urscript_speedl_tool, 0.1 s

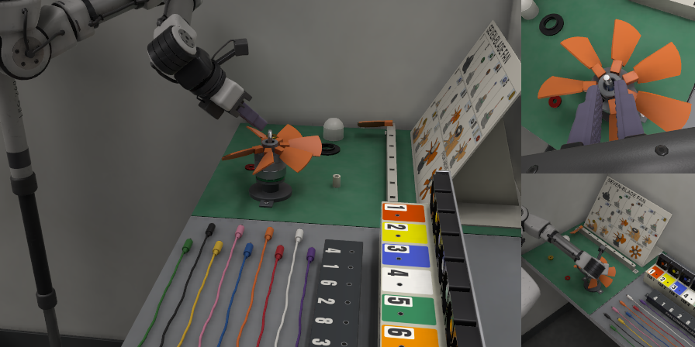R -15 459 1228, 62 71 33, 49 -2 -87, 14. Base. Camera 1437, -1 42 91, 100 1 0

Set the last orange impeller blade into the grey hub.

speedl(in_tool([0.002, 0.000, -0.003, 0.00, 0.00, 0.00]), a=5)
rq_move(222)
set_base([0.000, 0.000, 0.00])
